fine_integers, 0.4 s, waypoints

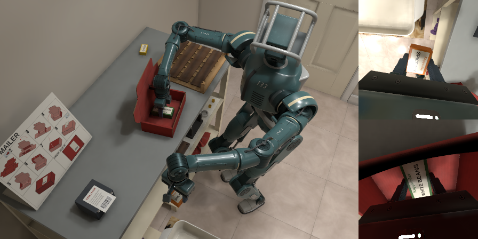R 467 -226 27, -1 1 -100, -62 -79 0, 54. L 612 327 234, -1 2 -100, 49 -87 -2, 49. Base. Camera 815 818 1365, -24 -57 -79, -92 39 0
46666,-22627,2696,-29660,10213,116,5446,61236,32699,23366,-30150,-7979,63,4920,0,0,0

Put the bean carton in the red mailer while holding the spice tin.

46555,-22618,2297,-29639,10204,-17,6946,61261,32700,23330,-30144,-7981,76,4133,-16,19,1
